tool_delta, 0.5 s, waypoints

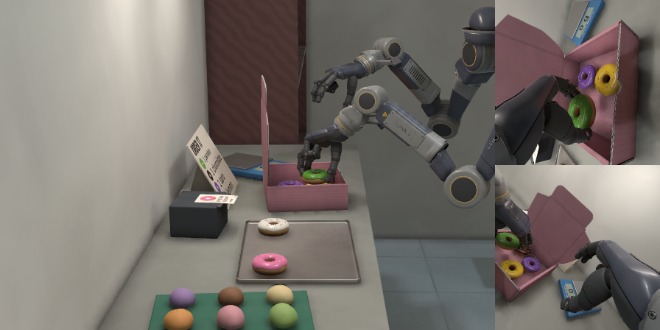R 218 408 2139, -41 89 -20, -80 -46 -39, 80, tips 15 -1 124, 24 94 126, 6 94 125, -10 40 66, -21 39 59. L 159 542 1909, -29 93 -23, 68 3 -74, 60, tips 15 -9 125, 23 -84 126, 6 -85 125, -10 -43 58, -22 -41 52. Base. Camera 618, -1 26 97, 100 2 0

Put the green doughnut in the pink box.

R501500500500500500501t500500500i500500500m501500500r500500500l500500500 L520502550501500500486t499498500i500501500m500502500r500500500l500500500 B500501500
